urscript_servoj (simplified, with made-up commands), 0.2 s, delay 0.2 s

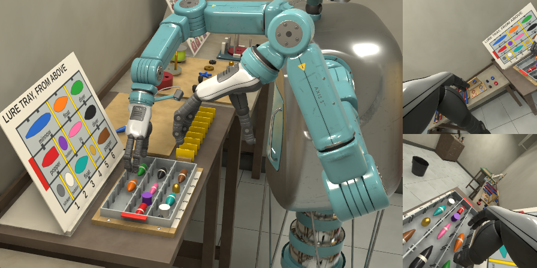R joints 94 25 -103 97 87 -38 -6, 476 18 80, 1 1 -100, 21 98 2, 68, tips 16 7 124, 21 89 125, 4 90 125. L joints -4 77 75 118 95 -115 18, 309 476 389, 0 0 -100, -100 0 0, 96, tips 15 12 123, 21 -106 124, 4 -106 125. Torso joints 261. Base. Camera 352 1483 900, -2 -89 -45, -100 -1 5
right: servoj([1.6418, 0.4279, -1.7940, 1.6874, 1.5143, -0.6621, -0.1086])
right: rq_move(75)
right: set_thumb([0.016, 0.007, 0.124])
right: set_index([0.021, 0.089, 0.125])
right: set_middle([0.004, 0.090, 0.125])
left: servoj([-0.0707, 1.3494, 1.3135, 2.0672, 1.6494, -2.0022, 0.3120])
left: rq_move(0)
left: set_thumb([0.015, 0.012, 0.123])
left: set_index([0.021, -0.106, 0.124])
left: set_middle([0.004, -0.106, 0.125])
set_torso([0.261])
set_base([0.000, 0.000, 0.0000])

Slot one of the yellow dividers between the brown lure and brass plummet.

right: servoj([1.6657, 0.5894, -1.8460, 1.8910, 1.4332, -0.6136, -0.0357])
right: rq_move(168)
right: set_thumb([0.015, 0.024, 0.124])
right: set_index([0.021, 0.069, 0.125])
right: set_middle([0.004, 0.071, 0.125])
left: servoj([-0.0701, 1.3517, 1.3141, 2.0658, 1.6504, -2.0028, 0.3127])
set_base([0.000, 0.000, 0.0002])
